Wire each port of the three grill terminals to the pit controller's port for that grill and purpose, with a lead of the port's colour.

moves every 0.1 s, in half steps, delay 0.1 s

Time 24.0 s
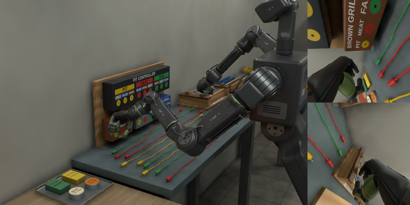C516 R581631769544566561421496561009t517530607i518563608m506543574r490540566l479539560e635547716 L458644603462571440585500447008t517469607i518436608m507456575r490460566l479461560e532626554

R581434545509520499500e572486504
R590434540509522499500e578490502
R597440532506524498500e581496500
R601450523502524499500e584506498
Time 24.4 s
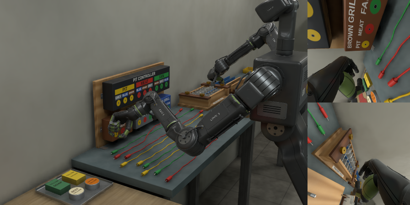C516 R601618778554562556432493573009t517530607i518563608m506543574r490540566l479539560e653545717 L458644603462571440585500447008t517469607i518436608m507456575r490460566l479461560e532626554

R600462514499522498500e587516494
R596474502494522499500e581528493
R589486490490520499500e580540491
R575500480487518501500e573550491
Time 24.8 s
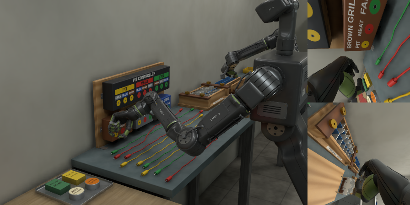C516 R623613779562565543445497583009t517530607i518563608m506543574r490540566l479539560e673551715 L458644603462571440585500447008t517469607i518436608m507456575r490460566l479461560e532627554

R560514471482514502500e561562491
R539520465481508503500e551572491
R522526467485500503500e540580491
R504528473491492501500e524586496
